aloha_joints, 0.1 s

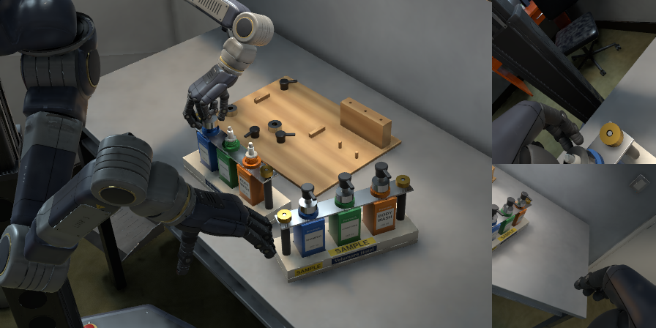R joints 107 57 -40 99 81 -108 -35, 271 -521 384, 0 0 -100, 98 20 0, 96, tips 15 -12 123, 21 106 124, 4 106 125, -13 107 122, -28 104 102. L joints 34 65 -100 86 98 -96 -118, 331 121 161, 0 0 -100, 99 13 0, 38, tips 16 -20 124, 24 -73 126, 7 -74 125, -10 -40 61, -21 -39 56. Torso joints 704. Base. Camera 212 -1287 1160, 10 77 -63, 98 -19 -7
[0.592, 1.130, -1.753, 1.494, 1.708, -1.675, -2.057, 0.40, 0.016, -0.020, 0.124, 0.024, -0.073, 0.126, 0.007, -0.074, 0.125, -0.010, -0.040, 0.061, -0.021, -0.039, 0.056, 1.860, 0.996, -0.699, 1.725, 1.413, -1.892, -0.612, 1.00, 0.015, -0.012, 0.123, 0.021, 0.106, 0.124, 0.004, 0.106, 0.125, -0.013, 0.107, 0.122, -0.028, 0.104, 0.102, 0.704, 0.000, 0.000, 0.000]

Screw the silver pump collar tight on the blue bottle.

[0.788, 1.071, -1.744, 1.579, 1.705, -1.522, -1.765, 0.41, 0.015, -0.019, 0.124, 0.024, -0.074, 0.125, 0.007, -0.073, 0.125, -0.010, -0.040, 0.064, -0.021, -0.039, 0.058, 1.860, 0.994, -0.700, 1.723, 1.412, -1.891, -0.616, 1.00, 0.015, -0.012, 0.123, 0.021, 0.106, 0.124, 0.004, 0.106, 0.125, -0.013, 0.107, 0.122, -0.028, 0.104, 0.102, 0.704, 0.000, 0.000, 0.000]
